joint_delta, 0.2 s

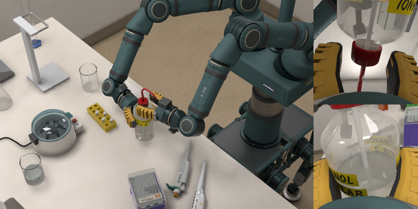R joints 20 70 8 69 62 78 41, 659 -89 997, 7 100 0, 100 -7 0, 66. L joints -26 67 -37 83 -70 -86 40, 657 -74 1079, 17 -98 -8, 99 17 0, 54. Torso joints 182. Camera 1452 916 2375, -45 -53 -72, -75 66 -2

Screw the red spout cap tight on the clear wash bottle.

R500500500501500499499496 L439441525676709619377499 T501
